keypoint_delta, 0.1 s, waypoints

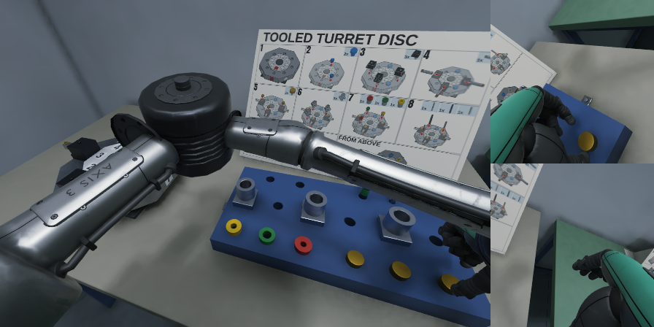R 472 77 85, -1 100 0, 67 0 74, 96, tips 15 -12 123, 21 106 124, 4 106 125, -13 107 122, -28 104 102. L 312 340 129, -1 100 1, -74 0 -67, 25, tips 15 -19 124, 15 -74 125, 6 -44 74, -10 -41 66, -21 -39 60. Base. Head 17 32. Camera 384, -3 65 76, 100 5 0

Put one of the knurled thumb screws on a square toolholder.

R500500500500500500500500500 L500529500496500497502500503t500500500i500500500m500500501r500500500l501500500 B500501500 E496500
